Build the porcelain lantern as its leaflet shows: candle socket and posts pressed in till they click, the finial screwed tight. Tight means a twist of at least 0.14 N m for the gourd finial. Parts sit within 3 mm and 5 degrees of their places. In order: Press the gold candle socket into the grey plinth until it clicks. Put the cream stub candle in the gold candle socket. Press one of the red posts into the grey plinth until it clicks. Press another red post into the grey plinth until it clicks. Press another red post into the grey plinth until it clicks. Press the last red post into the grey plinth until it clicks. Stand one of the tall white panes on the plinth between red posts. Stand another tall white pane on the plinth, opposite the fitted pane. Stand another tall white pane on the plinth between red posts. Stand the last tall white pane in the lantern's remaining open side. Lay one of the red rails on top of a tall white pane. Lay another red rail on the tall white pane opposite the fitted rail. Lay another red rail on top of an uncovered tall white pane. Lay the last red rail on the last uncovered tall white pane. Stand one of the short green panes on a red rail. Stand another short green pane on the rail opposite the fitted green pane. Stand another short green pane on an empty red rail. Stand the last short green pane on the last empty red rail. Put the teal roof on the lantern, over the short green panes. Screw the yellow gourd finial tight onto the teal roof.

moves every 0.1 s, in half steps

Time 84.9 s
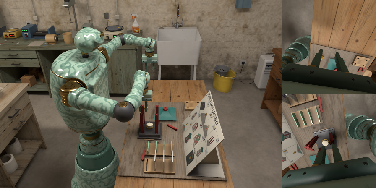C533 R494708521500600500400500508022e473658452 L506701636500600500600500492040e452653684

R525516394
R525520394500500500503
R523522394e444530441
R523522394498500500500
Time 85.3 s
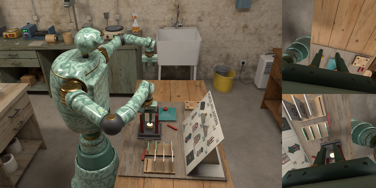C533 R500712498500600501400500507025e461663436 L506701636500600500600500492040e452653684

R525522396
R525520396
R523522394
R524526398
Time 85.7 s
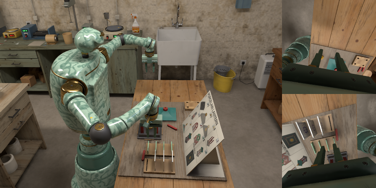C533 R505717475499600500400499507025e450667428 L506701636500600500600500492040e452653684

R519540417
R515554438
R508552468
R502540489
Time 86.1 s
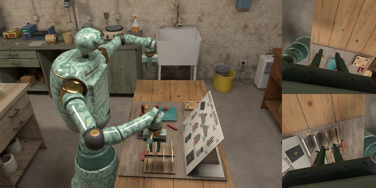C533 R509728461499600500400499507025e445672426 L506701636500600500600500492040e452653684

R500522500
R498508502
hold
hold
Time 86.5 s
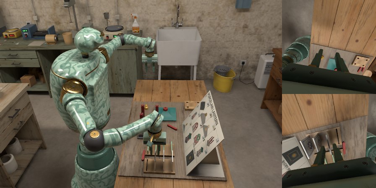C533 R509731461500600500400500507025e445674426 L506701636500600500600500492040e452653684

R500500500
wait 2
R500516500500500500488
R500532502
R500538502
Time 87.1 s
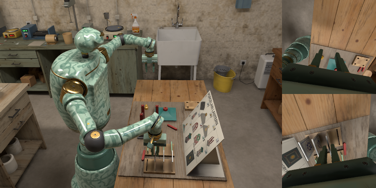C533 R509734461499600500400499508013e445675426 L506701636500600500600500492040e452653684

R500532500
R498518500
R498506500
hold
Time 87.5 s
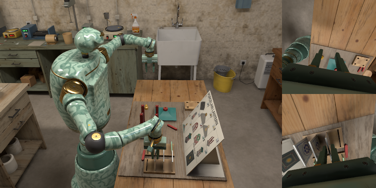C533 R509739461500600500400500507013e445678427 L506701636500600500600500492040e452653684

hold
R500498500500500500487
hold
hold
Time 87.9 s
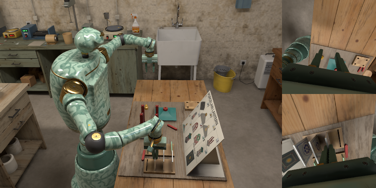C533 R509739461499600500400499507003e445678427 L506701636500600500600500492040e452653684

hold
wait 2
R498480500
R498456500
R500432500
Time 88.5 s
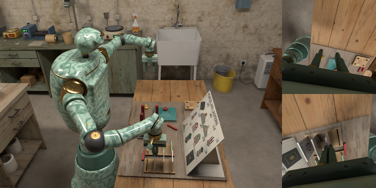C533 R509733461500600500400500508003e445675426 L506701636500600500600500492040e452653684

R500412502
R499396504
R499388514
R501396540
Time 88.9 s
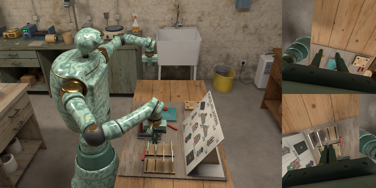C533 R509711463500600500400500508003e447665425 L506701636500600500600500492040e452653684

R505408568
R507428592
R508444606
R507456611502500500500
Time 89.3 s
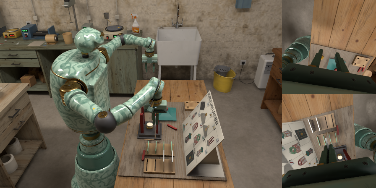C533 R510696484499600499400500507003e458655433 L506701636500600500600500492040e452653684

R507462613
R507466615
R507466615
R507466615
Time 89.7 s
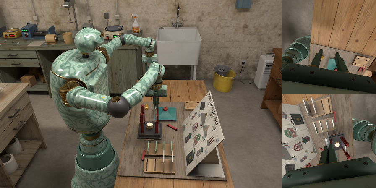C533 R512689509499600500400499508003e470647448 L506701636500600500600500492040e452653684

R507468613e547476589
R508482606
R506500595
R503520558
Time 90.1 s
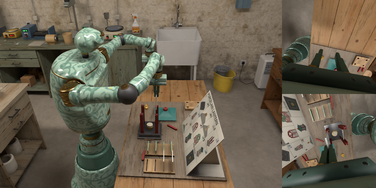C533 R513687530499600499400499507003e479643466 L506701636500600500600500492040e452653684

R500534524
R500526502
hold
hold
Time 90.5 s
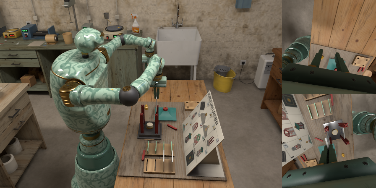C533 R514691532500600500400500508003e480646468 L506701636500600500600500492040e452653684

hold
hold
R500500498
hold
hold
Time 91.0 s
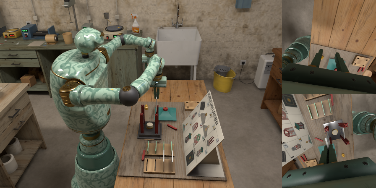C533 R514691531500600500400500508003e480646468 L506701636500600500600500492040e452653684

hold
R500508500
R500518502
R500520502
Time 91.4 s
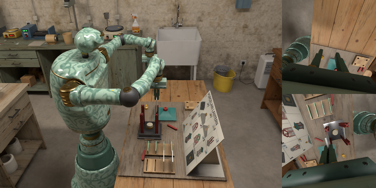C533 R514693532500600500400500508003e480648468 L506701636500600500600500492040e452653684

R500516500
R500514500
R498510500
R498504500
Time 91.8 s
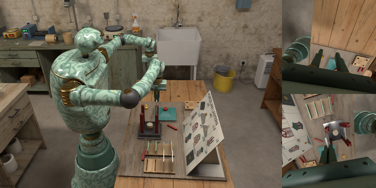C533 R514697532500600500400500508003e480650468 L506701636500600500600500492040e452653684

hold
hold
R500520500
R500542500
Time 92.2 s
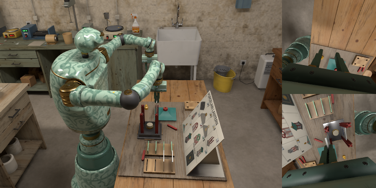C533 R514700532500600500400500508003e480651468 L506701636500600500600500492040e452653684

R498556498
R498562498
R500564500
R500566500
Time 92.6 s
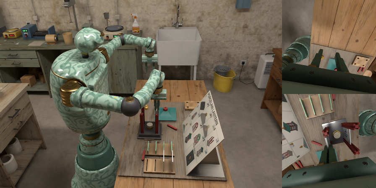C533 R514714532499600500400499507003e480661468 L506701636500600500600500492040e452653684

R500564500e494552501
R500564498e494552501
R500558498e494544501
R500552500
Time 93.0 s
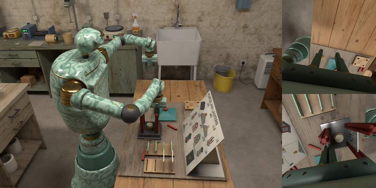C533 R514727532500600500400499508003e479671468 L506701636500600500600500492040e452653684

R500534500
R500520500
hold
R500502500
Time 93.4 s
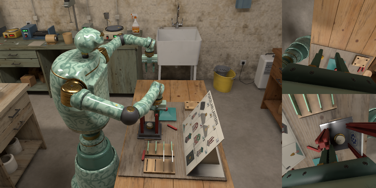C533 R514731532500600500400500507003e478675469 L506701636500600500600500492040e452653684

hold
hold
R500500500
R500498500500500500519
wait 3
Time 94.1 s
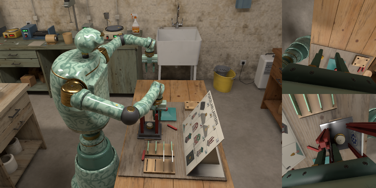C533 R514731532500600500400500507022e479674469 L506701636500600500600500492040e452653684

R498494500
R498476498
R500450498
R500418498
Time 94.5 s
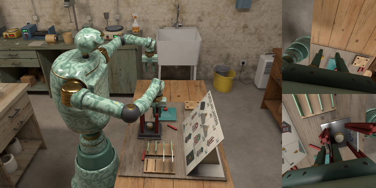C533 R514723532500600500400500507022e479671468 L506701636500600500600500492040e452653684

R498400490
R501416453500500500500
R506450413
R508486391
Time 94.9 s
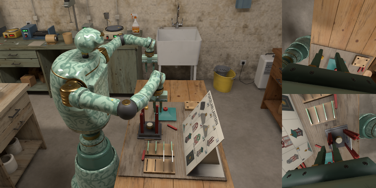C533 R515709522500600500400500508022e477659460 L506701636500600500600500492040e452653684

R508512382
R508524380e451530426
R508524382498500500503
R508524382
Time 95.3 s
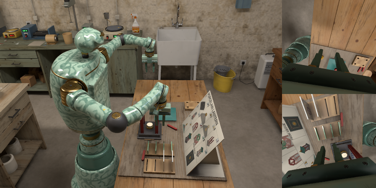C533 R517713493500600500400500507025e467664444 L506701636500600500600500492040e452653684

R508524382
R508524382
R507526387
R506540401
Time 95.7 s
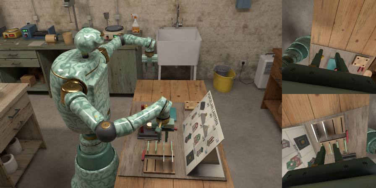C533 R519719468500600500400500507025e457668433 L506701636500600500600500492040e452653684

R506554422
R504556457
R501546486
R500526500
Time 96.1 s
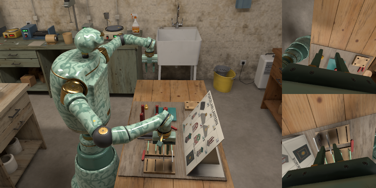C533 R520730460500600500400500507025e453674431 L506701636500600500600500492040e452653684

hold
R500500500
hold
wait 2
R498516502500500500488
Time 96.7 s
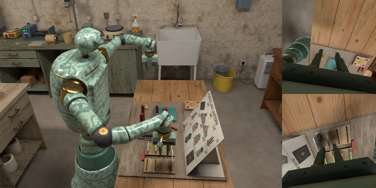C533 R520731460500600500400500508025e453674432 L506701636500600500600500492040e452653684

R498534502
R498538500
R500532500
R500520500
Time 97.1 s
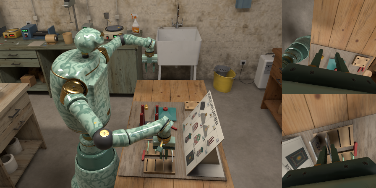C533 R520739460500600500400500508013e453678433 L506701636500600500600500492040e452653684

hold
hold
R498498500500500500487
hold
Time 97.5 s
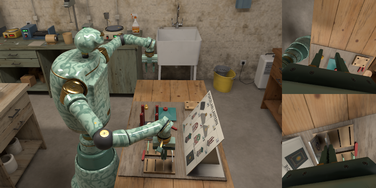C533 R520739460500600500400500508003e453678433 L506701636500600500600500492040e452653684

hold
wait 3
R500480500
R498458502500502500500
R493442518500512500500
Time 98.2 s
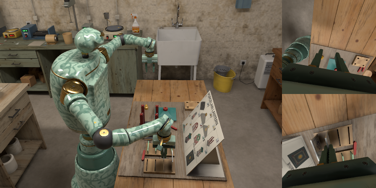C533 R520735460500600500400500508003e453676432 L506701636500600500600500492040e452653684

R489434537500526500500
R481428561500544500500
R477428582502558502500
R474430590502564502500
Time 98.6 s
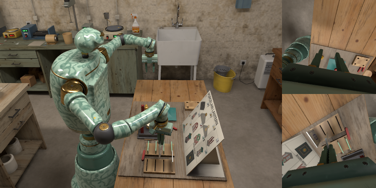C533 R517722470501600500405501532003e455668432 L506701636500600500600500492040e452653684

R473430593500566502500
R472430591500566502500
R472430591502566500500
R472428591502566500500
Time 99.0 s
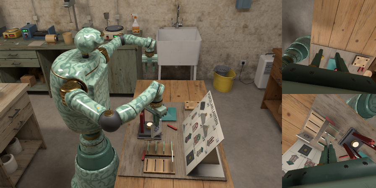C533 R511705492501600500437501578003e462655437 L506701636500600500600500492040e452653684

R472428591502566502500
R473430593502566502500
R472432591500566502500
R475448582500562500500
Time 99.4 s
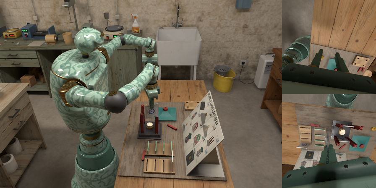C533 R505690511500600500482500598003e468637448 L506701636500600500600500492040e452653684

R478472569502554500500
R487506541502530500500
R495528517502510500500
R499524504
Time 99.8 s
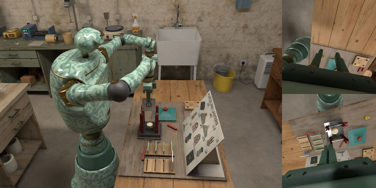C533 R502690521500600500507500600003e471632455 L506701636500600500600500492040e452653684

R498508500
hold
hold
hold
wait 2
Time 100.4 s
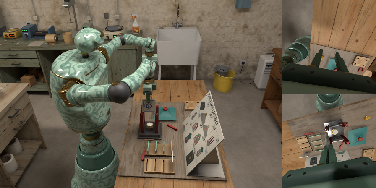C533 R502691521500600500507500600003e471633455 L506701636500600500600500492040e452653684

R498508500498500502500
R500518500
R500520502
R500516500500502500500
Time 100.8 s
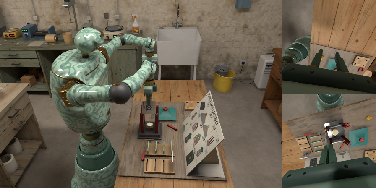C533 R502694521499600499507501600003e472635456 L506701636500600500600500492040e452653684

R498514500e503516495
R498510500
R500504500
hold
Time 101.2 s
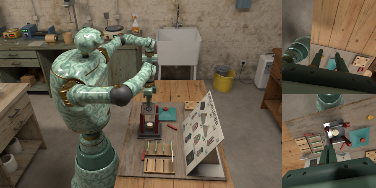C533 R502697521499600499508501600003e473637456 L506701636500600500600500492040e452653684

hold
R498520500
R498542500
R500556500
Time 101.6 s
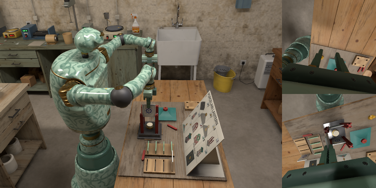C533 R502701521499600499508501600003e473640456 L506701636500600500600500492040e452653684

R500562500
R498564498
R500564498
R500566500
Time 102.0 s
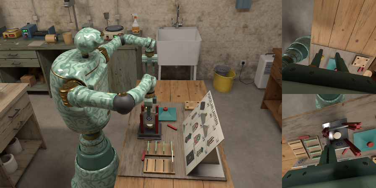C533 R502716521499600499508501600003e475649455 L506701636500600500600500492040e452653684

R498564500
R500558500
R500550500
R498534500
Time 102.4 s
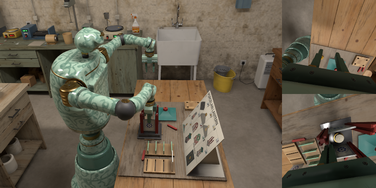C533 R502729522499600499508501600003e476658456 L506701636500600500600500492040e452653684

R500520498
R500508500
hold
hold
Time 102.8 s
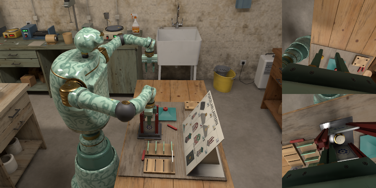C533 R502731521499600499508501600003e476659456 L506701636500600500600500492040e452653684

R500500500
R500498500500500500519
hold
R498498500
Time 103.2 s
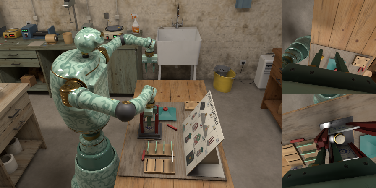C533 R502731521499600499508501600022e476659456 L506701636500600500600500492040e452653684

hold
R498496500
R500478500
R500452500
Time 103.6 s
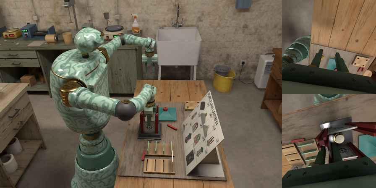C533 R502729522499600499508501600022e476658456 L506701636500600500600500492040e452653684

R500422498e494456491
R501406494500498500500
R511418473500486502500
R521446451500470502500
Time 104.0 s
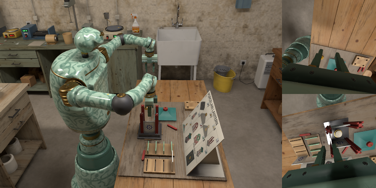C533 R504710518499600500500500600022e474648454 L506701636500600500600500492040e452653684

R530480433500454500500
R535506426500442500500
R536522420500438500500
R539526413500436498500
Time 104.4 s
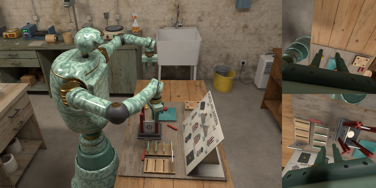C533 R511712501499600500458499591022e468653445 L506701636500600500600500492040e452653684

R540528411500436498500
R541528413500438500503
R541530413498438500500
R541530413498436498500
